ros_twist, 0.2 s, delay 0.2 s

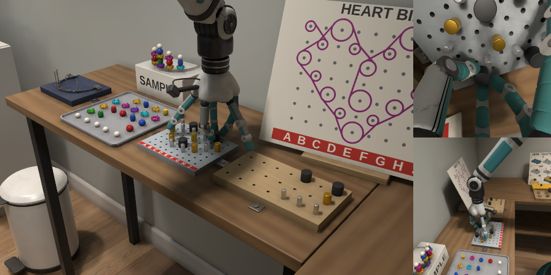R 696 34 836, 0 0 -100, 98 22 0, 20, tips 0 -18 147, 101 -33 139, 10 15 147, -10 15 147, -101 -33 138. Base. Camera 53 -538 1280, 64 60 -47, 68 -73 -1

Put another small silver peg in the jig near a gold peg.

twist: {linear: {x: -0.001, y: -0.008, z: 0.043}, angular: {x: -0.01, y: 0.00, z: -0.02}}
gripper: {position: 0.026}
thumb: {thumb_x: 0.000, thumb_y: -0.006, thumb_z: 0.000}
index: {index_x: 0.010, index_y: -0.002, index_z: -0.008}
middle: {middle_x: 0.003, middle_y: 0.005, middle_z: 0.000}
ring: {ring_x: -0.003, ring_y: 0.006, ring_z: 0.000}
little: {little_x: -0.010, little_y: -0.002, little_z: -0.008}
cmd_vel: {linear: {x: 0.000, y: 0.000}, angular: {z: 0.00}}
